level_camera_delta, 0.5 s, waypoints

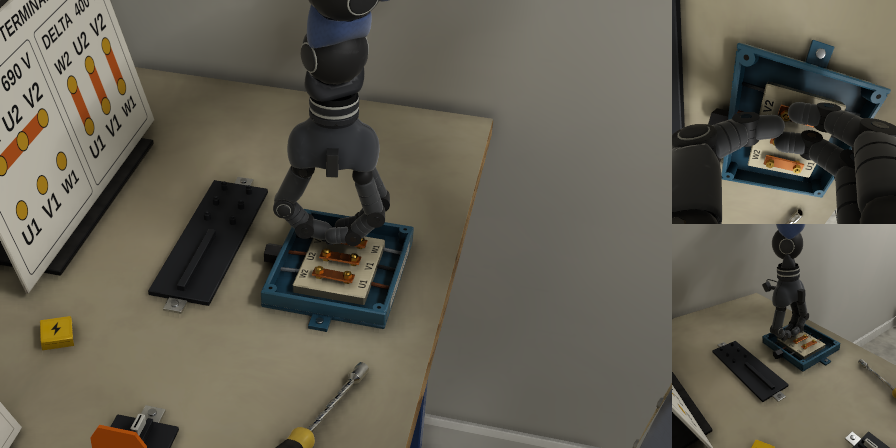R 11 885 1139, 0 100 -5, 100 0 -3, 0, tips 0 -11 159, 15 13 161, -15 1 156. Base. Camera 1718, 1 60 80, 100 -2 0

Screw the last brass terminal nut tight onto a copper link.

R495500502501609499500t500514490i500483491m500497498 B500500500
